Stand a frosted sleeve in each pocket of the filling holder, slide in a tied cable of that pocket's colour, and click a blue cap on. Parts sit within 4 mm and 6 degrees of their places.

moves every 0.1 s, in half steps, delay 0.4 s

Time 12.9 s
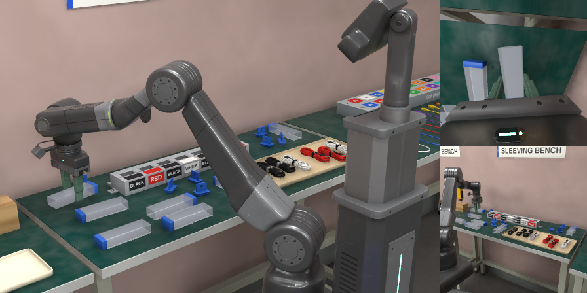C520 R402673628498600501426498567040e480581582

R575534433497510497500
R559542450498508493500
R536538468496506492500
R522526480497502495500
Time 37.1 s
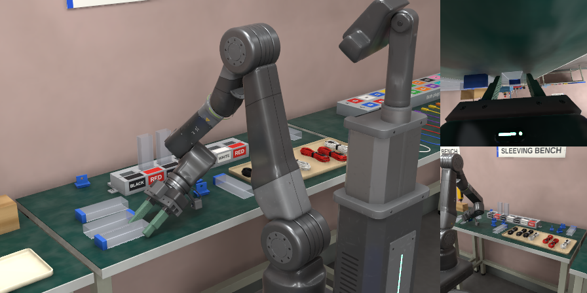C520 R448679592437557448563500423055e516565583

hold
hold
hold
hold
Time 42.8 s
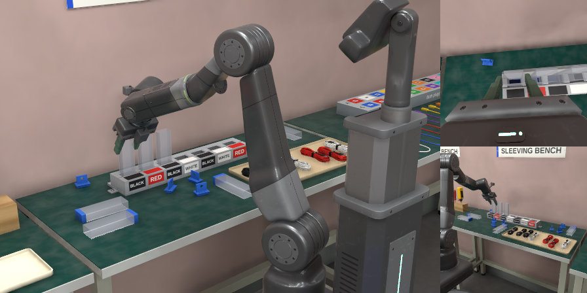C520 R432653663463581545577500564049e513564578

R544466481483528526500
R558482484472540533500
R568496485466548537500
R575508485464552538500
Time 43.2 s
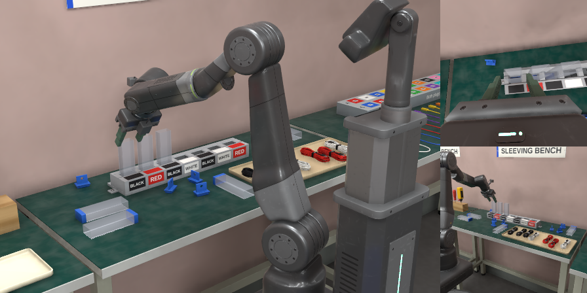C520 R436643659460580545580506559055e520562573

R575514485463554536500
R572518486461554535500
R570520488461556535500
R571520490463556534500
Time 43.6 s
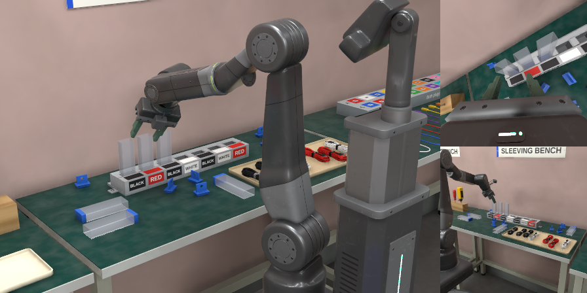C520 R448642656455579542589535530055e529560568

R569522489464556532500
R569524489463556534500
R566524491465558535500
R566524491466558533500
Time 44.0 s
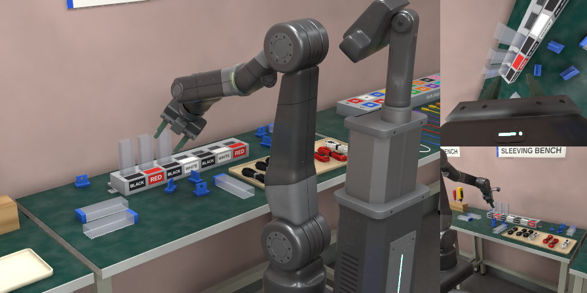C520 R465646653449577539575562475055e540559561

R565524490466558533500
R564526492466558533500
R563526494468558533500
R563528494468558533500
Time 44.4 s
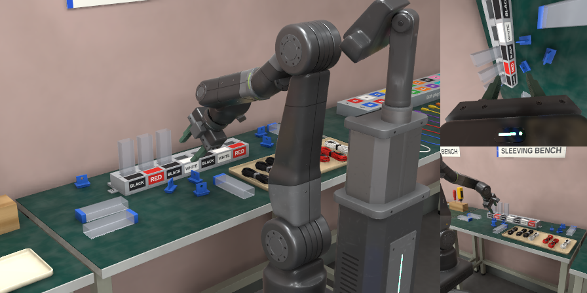C520 R480651651447574541537564432055e544559555

R563526494468560533500
R561526493470560534500
R559528493471558535500
R559528495472556533500
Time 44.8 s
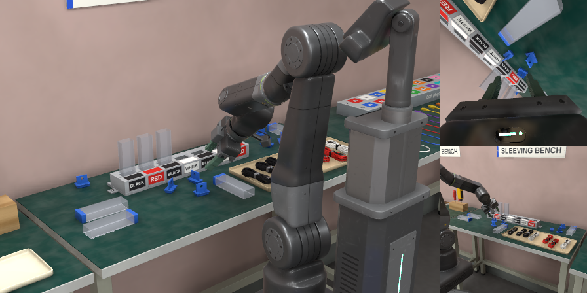C520 R494657650447572545488547412055e545559551

R552526496476550528500
R544526496480542521500
R533526496485528514500
R522522499489518507500
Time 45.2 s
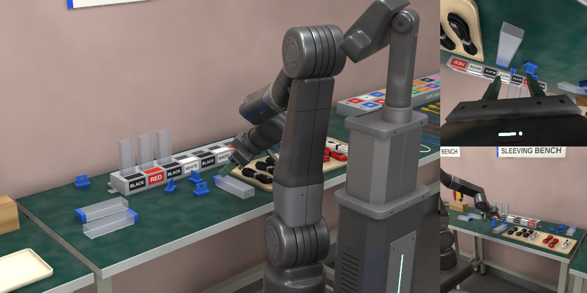C520 R507663649450569552442518421055e544559548

R511514499493508502500
hold
hold
hold
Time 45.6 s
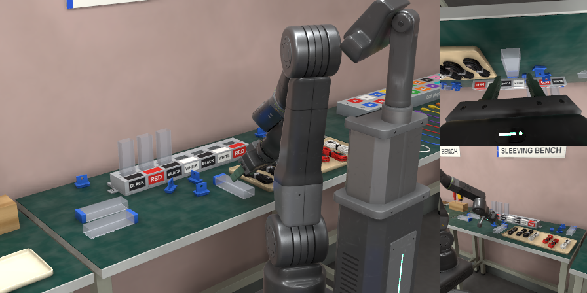C520 R514668648455570555423501436055e543559550

hold
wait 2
R497500501
hold
hold
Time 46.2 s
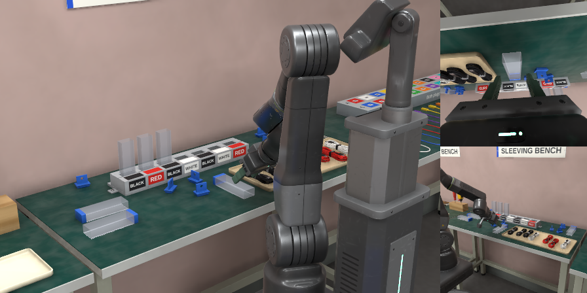C520 R515669648455571554423500436055e543559551

hold
R500516500
R497534501
R497544501
R497542501
R500532500
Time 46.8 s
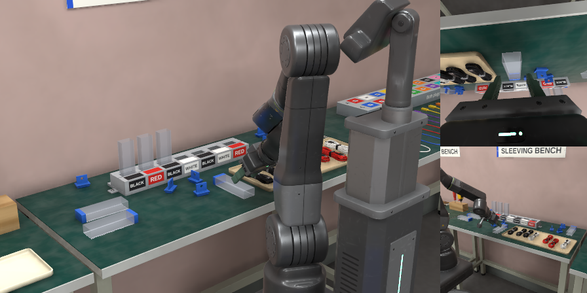C520 R514669648455571554423500436055e542559552

R500520500
hold
hold
hold
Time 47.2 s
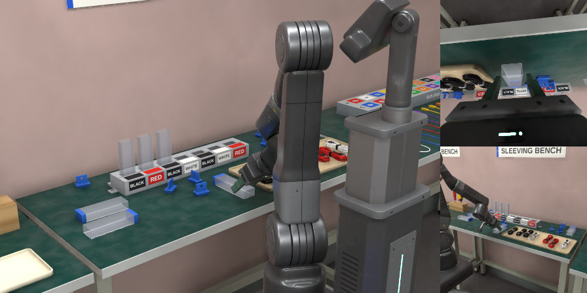C520 R514678648455571554423500436055e541559563

R500500500500500500483
hold
hold
hold
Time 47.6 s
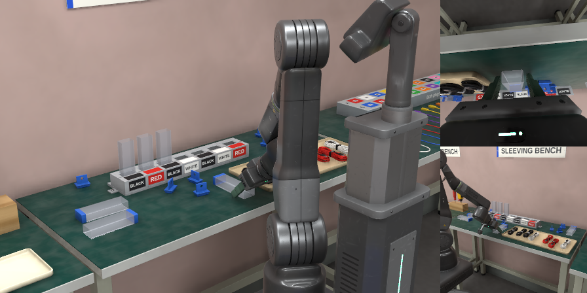C520 R514679648455571554423500436055e540559564

hold
hold
hold
hold
R500486500
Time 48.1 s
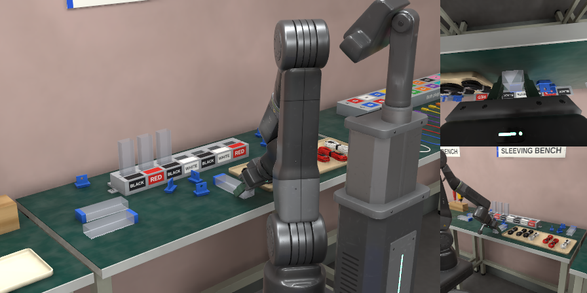C520 R514679648455571554423500436040e540559564

R498470499502500501500
R497458501508494496500
R496454507514486490500
R490452516523472480500
R487452521533458471500
R482452528537452464500
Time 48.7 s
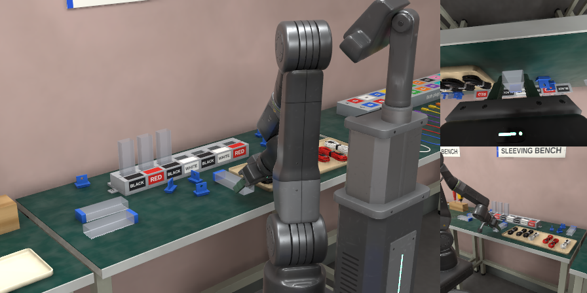C520 R514674649455570555424502435040e541559558

R483450532539450460500
R481452538539450458500
R480456540539450458500
R480458542539450458500
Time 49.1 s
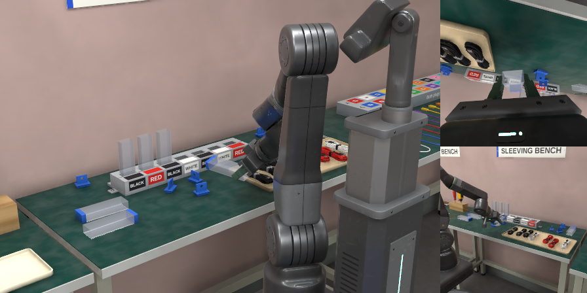C520 R511664653453567558448531421040e543559552

R479460544537450458500
R478464545536450457500
R476466547536450455500
R475468549538450456500
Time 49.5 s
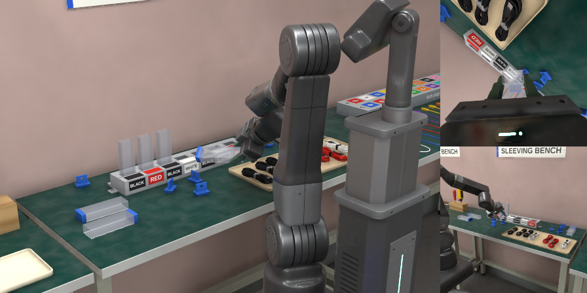C520 R507654661451564559493564424040e543559553

R473470550538450456500
R473476550536450455500
R470478551534450455500
R470480551534450455500
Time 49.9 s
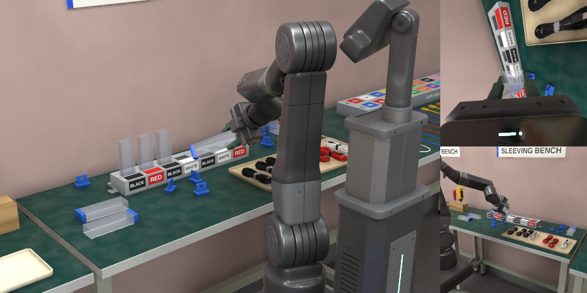C520 R502647672450565558542576451040e541559559

R468482550534450455500
R466486552534450455500
R466488552534450455500
R466492550534450455500
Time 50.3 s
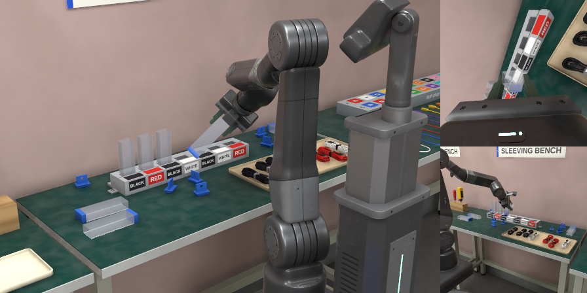C520 R496642683451566556577563493040e538559568

R467494548532452456500
R469498542527458463500
R473500537522466472500
R478502528515478480500
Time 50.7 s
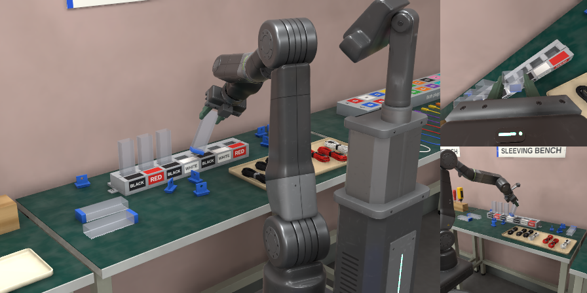C520 R488639694453569555588530537040e533561578

R485504520508488488500
R492504510504494495500
hold
R501498498
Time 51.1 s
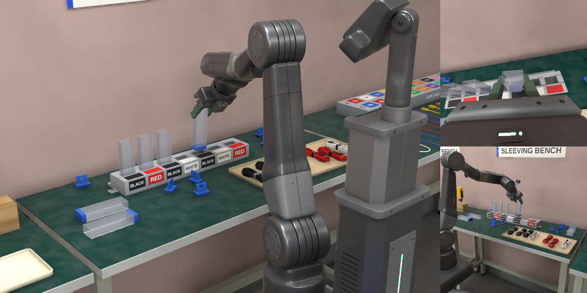C520 R482640702455570555579503562040e529563586

hold
hold
hold
hold
R501498496
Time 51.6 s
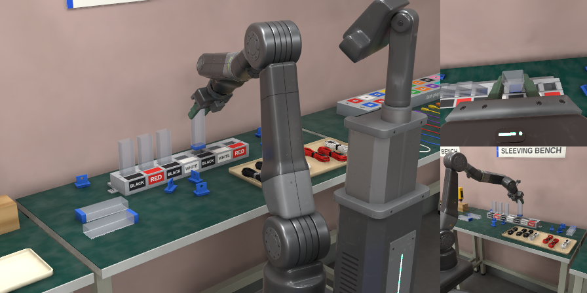C520 R481640704455570555577500564040e528564588

R501496496
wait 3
R498512499
R496524501
R498530499
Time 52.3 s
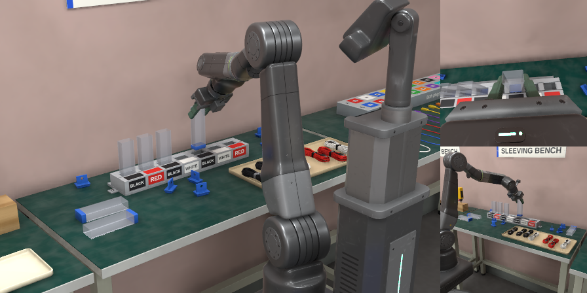C520 R481640704455570555577500564040e528563588

R501530498
R501532498
R501530498
R501524498
R501518498
